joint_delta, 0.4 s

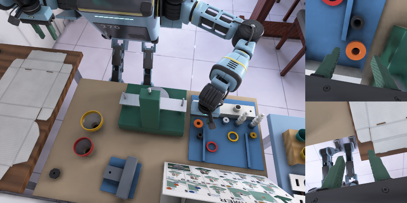R joints 143 58 -71 133 125 -108 83, 322 -237 323, -1 0 -100, 0 -100 0, 43. L joints 115 71 -91 102 86 -81 31, 489 426 67, 1 -1 -100, 0 -100 1, 59. Torso joints 328. Base. Camera 887 277 871, -50 -8 -86, -14 99 -1

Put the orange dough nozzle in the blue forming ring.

L469493492489483534499500
